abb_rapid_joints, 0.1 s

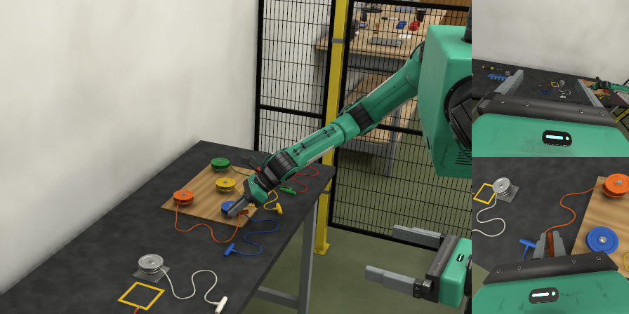R joints 32 34 -64 94 10 -49 -128, 642 -147 98, 68 18 -71, 26 -97 0, 13. L joints -39 31 80 113 -52 72 -51, 283 622 502, 91 -40 -7, -40 -91 7, 110. Torso joints 885. Base. Camera 406 1415 1020, 13 -90 -42, -99 -15 2
T_ROB_R: MoveAbsJ [32.5,34.4,-63.5,93.8,10.4,-48.6,-128.1], vmax, fine, tool0;
T_ROB_R: g_MoveTo 13.1;
T_ROB_L: MoveAbsJ [-39.4,31.5,79.9,112.5,-52.0,72.0,-51.3], vmax, fine, tool0;
T_ROB_L: g_MoveTo 110.0;
Set_torso [884.7];
Set_base [0.0,0.0,0.0];

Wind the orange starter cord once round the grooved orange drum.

T_ROB_R: MoveAbsJ [34.5,36.1,-62.1,101.5,11.9,-57.3,-126.1], vmax, fine, tool0;
T_ROB_R: g_MoveTo 0.0;
Set_base [0.0,0.2,0.0];
